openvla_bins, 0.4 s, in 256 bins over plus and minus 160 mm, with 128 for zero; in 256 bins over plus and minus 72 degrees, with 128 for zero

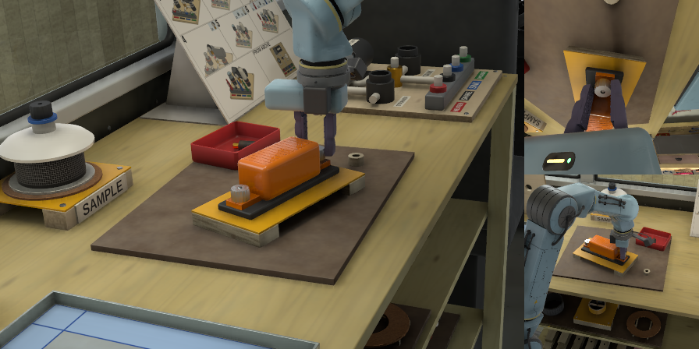R 86 -39 1147, 5 92 38, 94 8 -33, 27. Camera 1331, -6 -92 -38

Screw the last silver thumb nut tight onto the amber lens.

126 130 125 131 171 146 66
